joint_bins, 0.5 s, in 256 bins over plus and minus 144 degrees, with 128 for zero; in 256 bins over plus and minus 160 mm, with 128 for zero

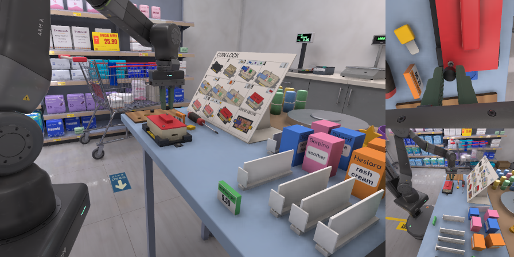R joints -52 27 88 0 65 -58, 395 319 81, 0 0 -100, -94 -34 0, 16. Torso joints 378. Base. Camera 370 -440 266, 14 93 -33, 99 -14 3

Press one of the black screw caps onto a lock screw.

128 128 129 128 127 128 1 128 128 128 128
